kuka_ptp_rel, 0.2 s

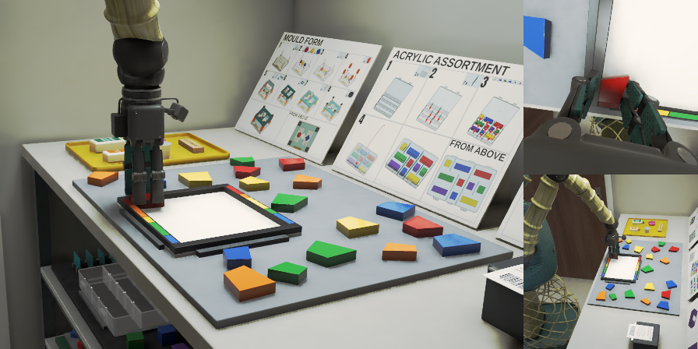R joints 149 -8 26 120 -14 -30 58, 581 22 899, 0 -1 -100, -34 -94 1, 46. Torso joints 559. Base. Camera -28 -915 1236, 66 70 -27, 73 -68 3

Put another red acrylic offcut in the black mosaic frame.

PTP_REL {A1 0.68, A2 0.33, A3 0.20, A4 0.15, A5 0.13, A6 -0.59, A7 -0.10}
